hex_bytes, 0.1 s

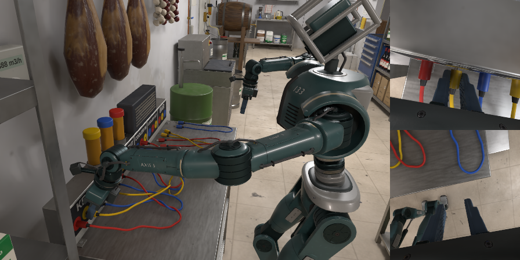R 245 506 1357, -14 99 2, 18 1 98, 32. L -277 580 687, -41 91 8, 19 0 98, 16. Base. Camera 647, 1 42 91, 100 -3 0

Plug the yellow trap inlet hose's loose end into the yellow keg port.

800800800800800800B4D81A80080E800808800FF5800800800
